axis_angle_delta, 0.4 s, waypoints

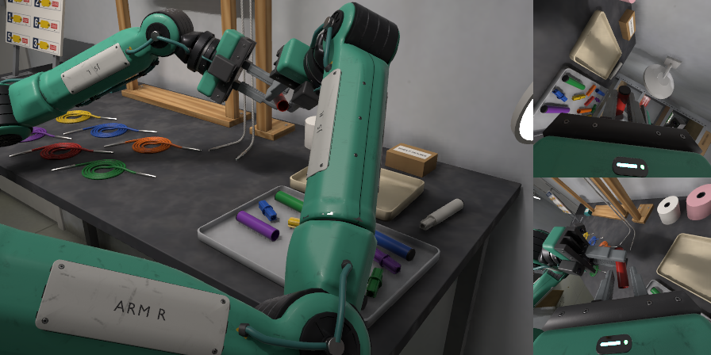R 679 -221 181, 27 77 -58, 63 -60 -50, 30. L 702 -192 175, 37 -81 -45, 37 -32 87, 18. Camera 52 -691 435, 70 56 -45, 62 -78 -1

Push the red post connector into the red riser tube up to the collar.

right position: -2.2 -4.0 0.5; rotation: -0.43 0.11 -0.89 8.9
left position: -0.1 -0.1 0.0; gripper: 0.0
